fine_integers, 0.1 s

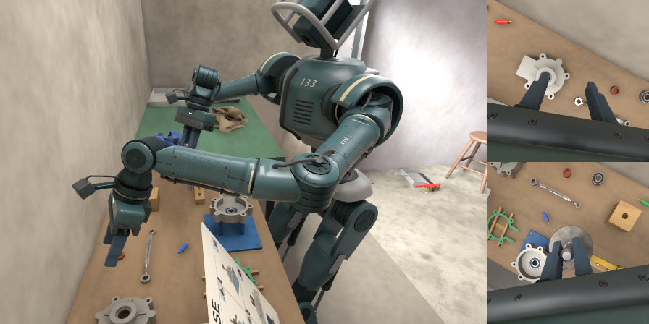R 451 -11 236, 36 20 -91, 47 -88 0, 16. L 663 248 170, 41 1 -91, 3 -100 0, 56. Base. Camera 606 782 598, -34 -83 -44, -93 37 2
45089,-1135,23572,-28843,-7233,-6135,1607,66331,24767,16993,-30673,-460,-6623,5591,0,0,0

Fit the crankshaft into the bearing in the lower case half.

41589,2567,24471,-28839,-7264,-6180,31,66265,24774,17039,-30675,-459,-6642,5591,6,4,1
